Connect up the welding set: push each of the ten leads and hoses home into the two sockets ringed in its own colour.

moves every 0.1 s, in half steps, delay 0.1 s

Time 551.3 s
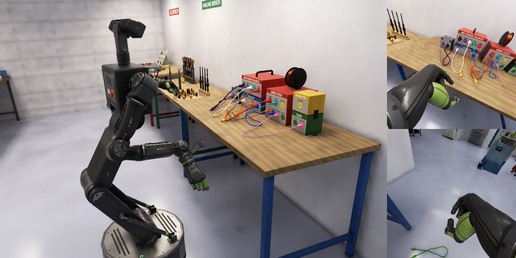C520 R504684536532594511533500405006t518532606i518562607m506543574r490540566l479539559e413622523 L466611741566563460448500414019t515477624i515430626m506457574r490460566l479461560e363622713

R429592465494488518500e480484493 L496498512498496499500
R429592468493488517500e487494500 L500498503
R432592474493488517500e493504510
R434592481493490517500e498512516 L503500500
R444580488495492514500e501516518
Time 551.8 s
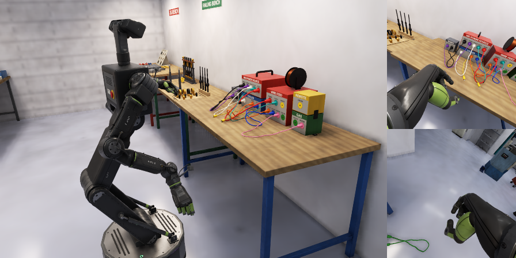C520 R484710526515599507544500410008t518531606i518563608m506544574r490540566l478539559e408619522 L464611745569562462452500412019t515477624i515430626m506457574r490460566l479461560e362623712

R456564492496494509500e503516517
R470542493495496506500
R482524497
R494510498500498503500
hold
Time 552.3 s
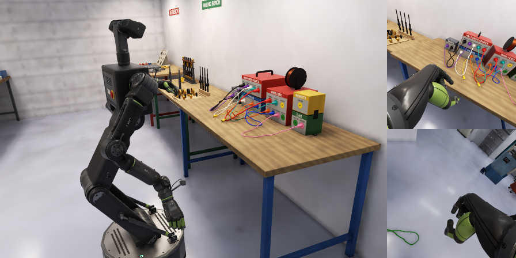C520 R473725523507600503548500412008t518531606i518563608m506544574r490540566l478539559e408622526 L464611745569562462452500412019t515477624i515430626m506457574r490460566l479461560e362623712

hold
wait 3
R501500498 L503500500
R502500497 L507500498
hold
hold
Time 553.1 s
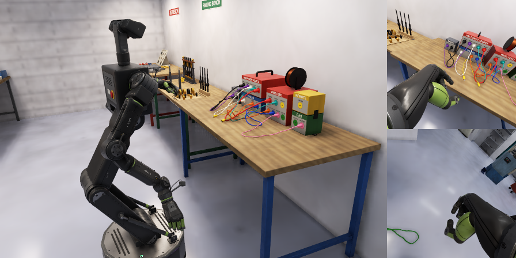C520 R473726523506600504549500413008t518531606i518563608m506544574r490540566l478539559e409622526 L464611745569562462452500412019t515477624i515430626m506457574r490460566l479461560e362623712

hold
L502500501
R500504500 L502504501
R500510500e500512503 L503510500e498510499
R502518501e499520502 L503518500e500518500
R502522501e500526500 L503524500e499526502
